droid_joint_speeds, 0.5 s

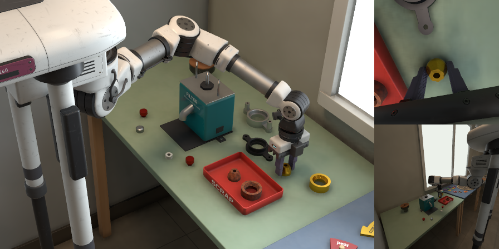R joints -27 89 111 91 91 69 27, 755 -152 18, 0 0 -100, 100 -1 0, 37. Torso joints 666. Base. Camera -245 -1120 1212, 44 66 -61, 83 -55 2

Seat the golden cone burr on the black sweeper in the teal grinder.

[-0.23, 0.27, -0.27, 0.23, -0.23, 0.24, 0.05, 1.00, 0.000, 0.000, 0.000, 0.000]
